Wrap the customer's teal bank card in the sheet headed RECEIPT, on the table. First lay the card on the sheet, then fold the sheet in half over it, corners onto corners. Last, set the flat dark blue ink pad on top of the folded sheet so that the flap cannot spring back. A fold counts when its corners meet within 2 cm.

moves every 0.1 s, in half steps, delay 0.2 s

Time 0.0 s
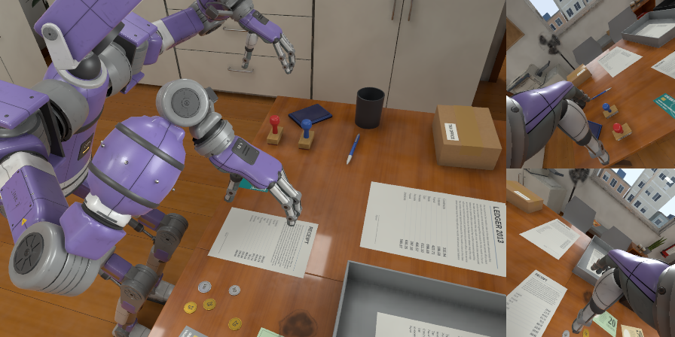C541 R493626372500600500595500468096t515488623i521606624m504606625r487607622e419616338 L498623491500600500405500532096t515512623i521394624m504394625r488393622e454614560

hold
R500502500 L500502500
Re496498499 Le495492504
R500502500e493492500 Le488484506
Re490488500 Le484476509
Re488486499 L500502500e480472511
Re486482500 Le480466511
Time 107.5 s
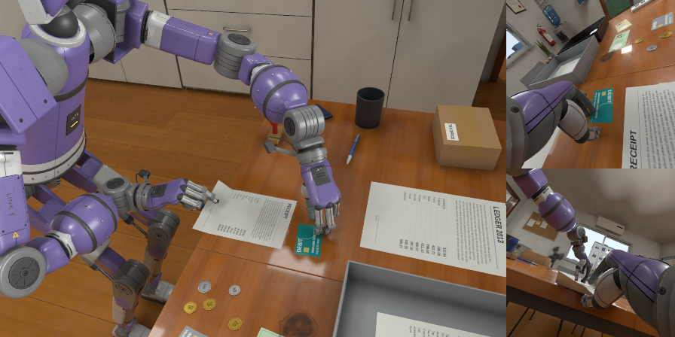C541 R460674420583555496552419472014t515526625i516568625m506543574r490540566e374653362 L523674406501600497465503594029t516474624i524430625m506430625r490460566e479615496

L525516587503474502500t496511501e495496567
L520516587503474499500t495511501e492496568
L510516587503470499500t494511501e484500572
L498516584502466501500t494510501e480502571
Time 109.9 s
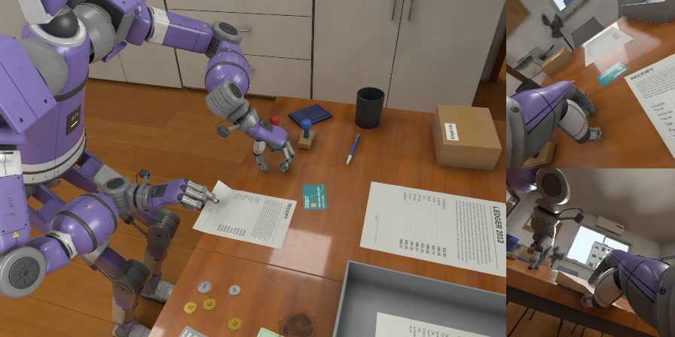C541 R460674420583555496552419472014t515526625i516568625m506543574r490540566e374653362 L496674452502600499400502504031t519476624i523430625m507430625r490460566e467624529

L458516515503492499500t496505501m499500500
L467516513503496499500t495504500
L480514511t494507501
L491514506t493510501
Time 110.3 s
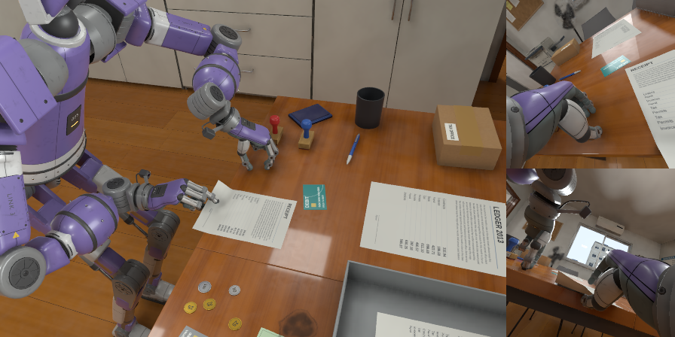C541 R460674420583555496552419472014t515526625i516568625m506543574r490540566e374653362 L487674454502600499400502495027t519472624i523430625m506430625r490460566e466625530

Lt493511502m501500500
Lt492511502
L497510505t492512502
L498494503
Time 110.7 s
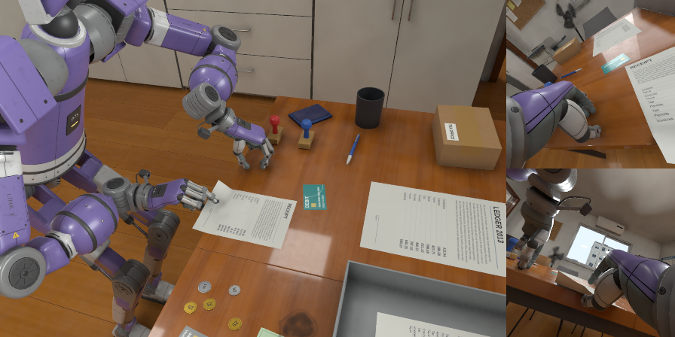C541 R460674420583555496552419472014t515526625i516568625m506543574r490540566e374653362 L486674455502600499400502494028t518473624i523430625m506430625r490460566e466625530

L502476501503502502500t493512501
L513462495503518499500t497504500
L522464493504536501500t503495499
L529466493505548503500t505493499e507450532
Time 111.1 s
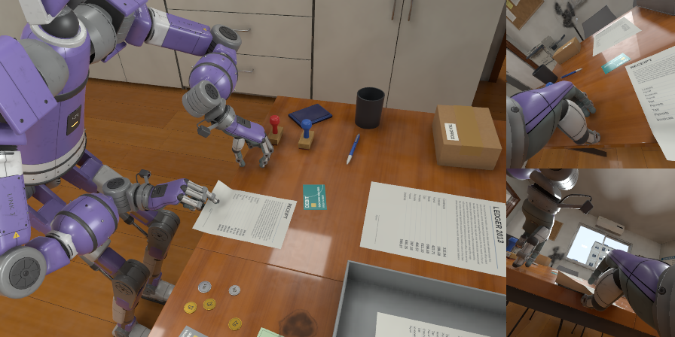C541 R460674420583555496552419472014t515526625i516568625m506543574r490540566e374653362 L486671455501600500400501496039t510484625i523430625m507430625r490460566e467623530

L535466495505554503500t504494499
L538470497505556503500
L541476497505556503500
L544482499505556503500
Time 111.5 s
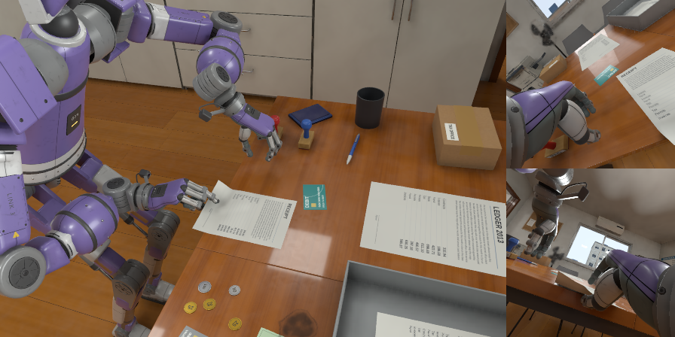C541 R460674420583555496552419472014t515526625i516568625m506543574r490540566e374652362 L493664454500600504405499532033t514478624i523430625m507430625r490460566e468613537

L546488500505554503500
L547496503505554503500
L548502504505556503500
L547510506505556503500e511484491
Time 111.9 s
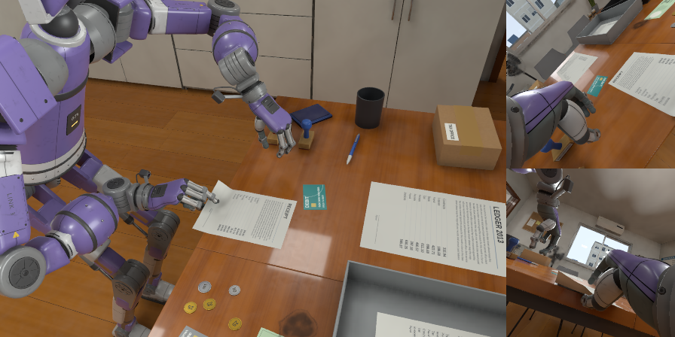C541 R460674420583555496552419472014t515526625i516568625m506543574r490540566e374652362 L502660453500600508426494567032t514477624i523430625m507430625r490460566e468607540

L544516506505556503500e515486486
L543520508505556503500
L538522509505554503500
L532520507504546501500
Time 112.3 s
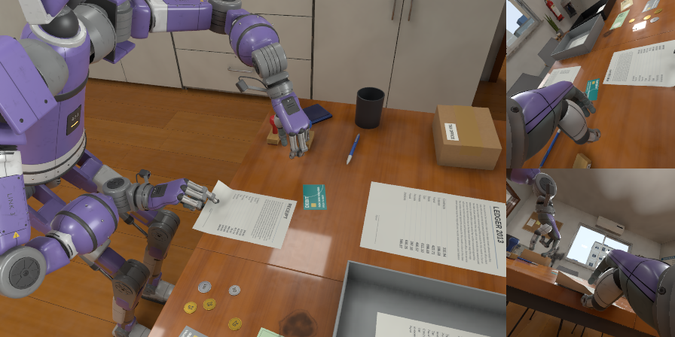C541 R460674420583555496552419472014t515526625i516568625m506543574r490540566e374653362 L512663455501599512459489591032t514477624i523430625m507430625r490460566e471605537

L521516505503534499500
L509508501502518501500
hold
hold
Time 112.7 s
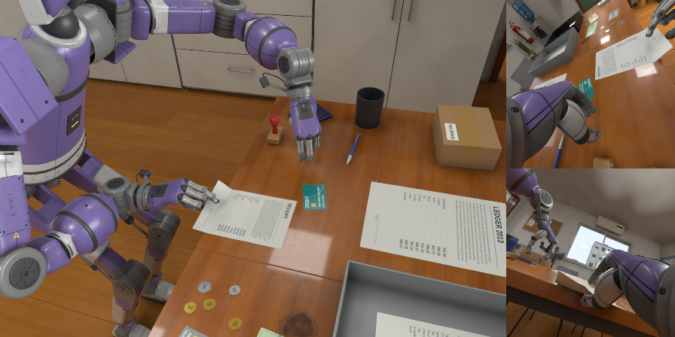C541 R460674420583555496552419472014t515526625i516568625m506543574r490540566e374653362 L518666456504599514488487598032t514477624i523430625m507430625r490460566e473606532

hold
Lt505497501i501496500
Lt528485498i502477500m500487503r500501507
Lt547466486i503454493m500459502r498492533
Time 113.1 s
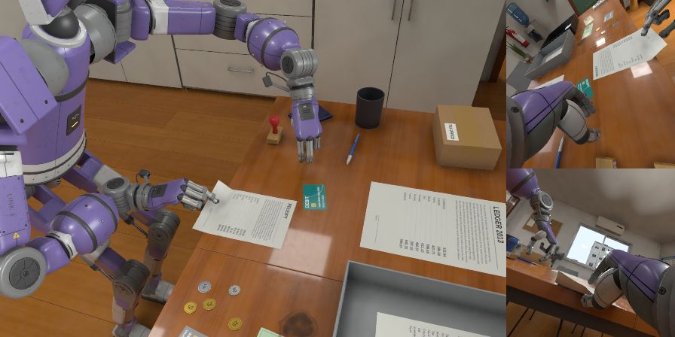C541 R460674420583555496552419472014t515526625i516568625m506543574r490540566e374653362 L518666456504599514489486598032t515476624i524429626m507430625r490460566e473606532

Lt547448469i502438475m498440493r495451553
Lt522440457m497435475r492407532
Lt496451462i500476482r494409501
Lt485470477i500491491m499480484r499446481
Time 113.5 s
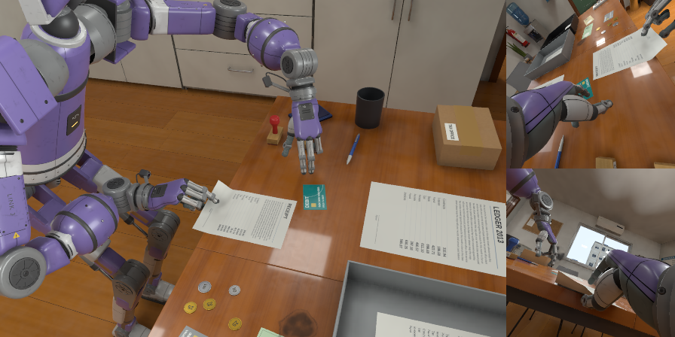C541 R460674420583555496552419472014t515526625i516568625m506543574r490540566e374653362 L518666456504599514489486598043t572426596i526368607m505368620r484414621e473606532

Lt492490492i500495495m500493493
Lt494497499i500496496r500491491
L495514494496498502500t496499501
L484538481492498509500t497498500
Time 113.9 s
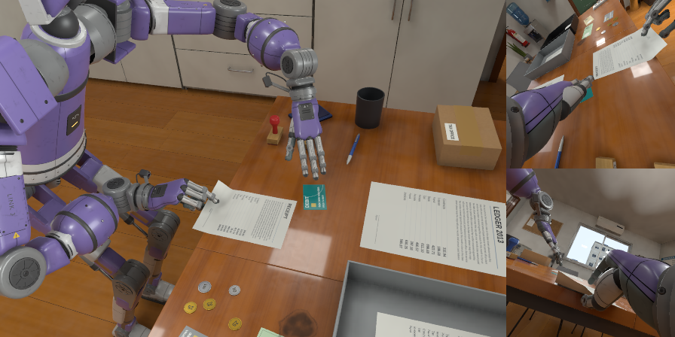C541 R460674420583555496552419472014t515526625i516568625m506543574r490540566e374653362 L518666456504599514489486598030t559398574i527358598m504347603r483359602e473606532

L480552479492498509500
L491544489495498504500
L497534498t498499500
L500524500t496499500
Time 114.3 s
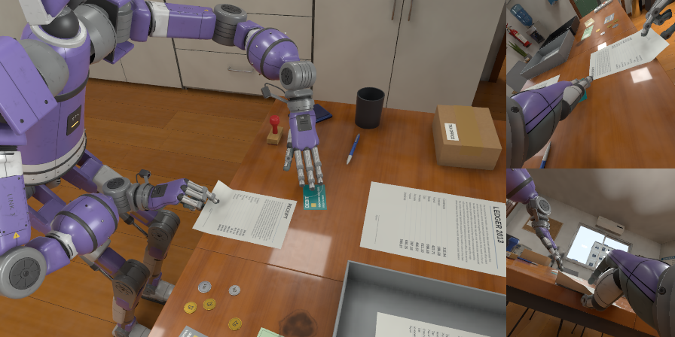C541 R460674420583555496552419472014t515526625i516568625m506543574r490540566e374653362 L515675452498600509488491599030t557396574i527357597m504347602r483355597e472612530

L501516503
L501508506t500500499
L502504511t503501500
L502502518m500503503
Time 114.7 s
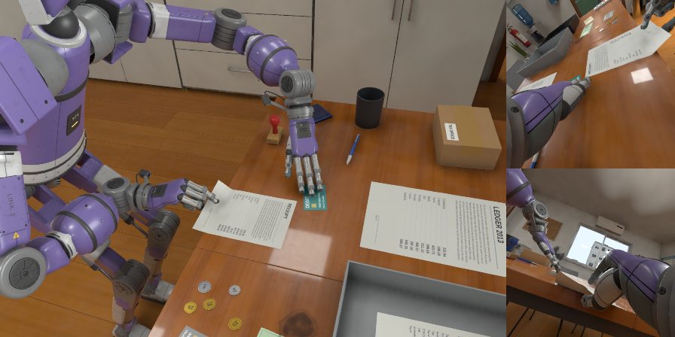C541 R460674420583555496552419472014t515526625i516568625m506543574r490540566e374653362 L515679453499600508488491599030t553395574i527357597m504344599r483355597e472613530

L497502525502496501500m500503504
L491502528502488501500m500504504
L482502529502480501500m500504505e482484536
L470502530502474501500
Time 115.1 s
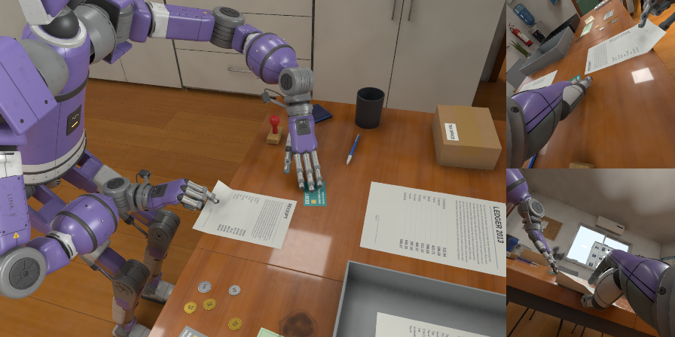C541 R460674420583555496552419472014t515526625i516568625m506543574r490540566e374653362 L515679457498600508484492598031t556396574i527357597m505345600r483355597e470613534

L459502525502468501500m499504505
L449504518502464501500
L449504511502466501500m500505505
L457502502502472501500
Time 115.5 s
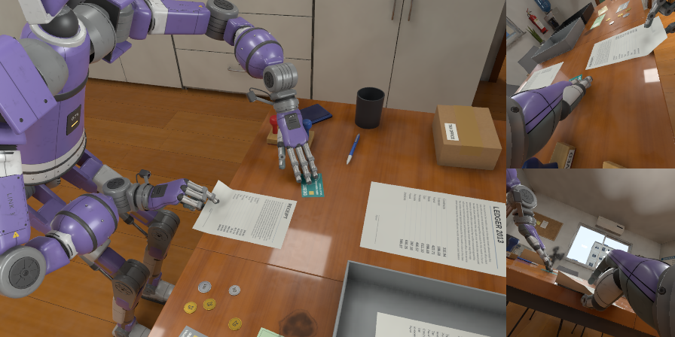C541 R460674420583555496552419472014t515526625i516568625m506543574r490540566e374652362 L507679462497600507462492592030t556396574i527357597m504345600r482355597e464610543

L465502498502476501500m501505506
L468504497502478501500
L468504497502480501500
L469504496502480501500
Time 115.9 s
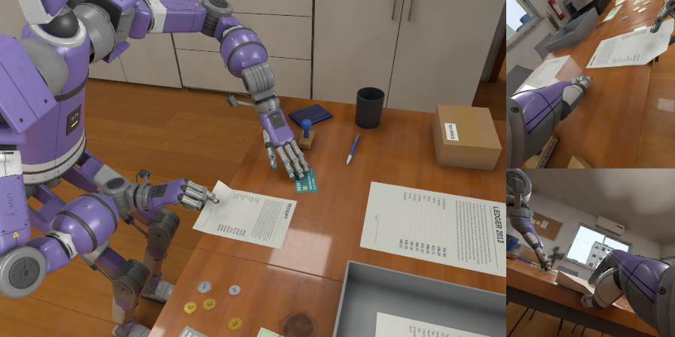C541 R460674420583555496552419472014t515526625i516568625m506543574r490540566e374652362 L499679462496600506445493583030t556396574i527357597m504346602r482355597e461610547

L467504494503478502500
L469504496503478502500m500504504
L462504491502476504500
L451504486502468504500
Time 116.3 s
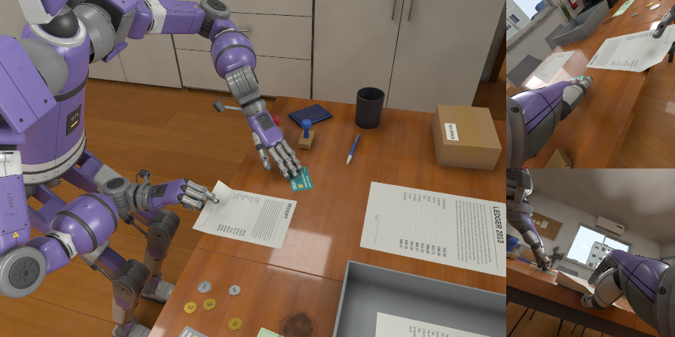C541 R460674420583555496552419472014t515526625i516568625m506543574r490540566e374652362 L492678462495600505433493574030t556396574i527357597m504346602r482355597e459612548

L446504483503464502500
L446504480502462501500m501504505e507534473
L449504479501462503500e509536465
L449504479502462504500m501505505e511542459
